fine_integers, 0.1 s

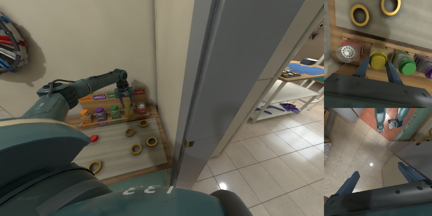R 348 -229 1291, 0 0 -100, 0 100 0, 110. L 502 524 934, -1 1 -100, -68 74 1, 46. Base. Head 29 40. Camera 104 41 1392, 67 36 -64, 48 -88 0
34844,-22929,129077,33,31406,3,11000,50169,52392,93351,11399,-29224,-182,4621,0,0,0,4978,7009

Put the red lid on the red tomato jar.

34845,-22926,129078,32,31406,1,11000,50034,52432,94051,11399,-29220,-183,5321,3,-3,1,4969,7006
